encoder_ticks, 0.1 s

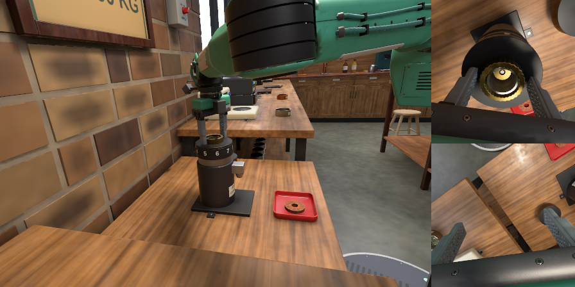R joints 107 17 -79 110 111 -99 96, 424 19 467, 0 0 -100, 0 100 0, 110. L joints 79 65 -86 107 84 -85 -149, 547 374 224, 1 0 -100, -18 -98 0, 70. Torso joints 696. Camera 119 901 429, 59 -74 -32, -79 -61 -6
3268,2240,1146,3299,3311,926,3143,110,2951,2789,1070,3264,3002,1076,358,70,696

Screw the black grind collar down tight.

3267,2240,1145,3299,3310,927,3143,110,2951,2788,1070,3263,3001,1076,497,70,697
